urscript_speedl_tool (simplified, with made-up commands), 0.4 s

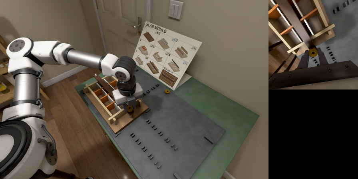R -41 480 320, 1 100 0, 92 0 38, 29. Base. Camera 596, -3 74 67, 100 4 0

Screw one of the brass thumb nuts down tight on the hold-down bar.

speedl(in_tool([0.001, 0.000, 0.013, 0.00, 0.00, 0.00]), a=5)
rq_move(254)
set_base([0.000, 0.000, 0.000])
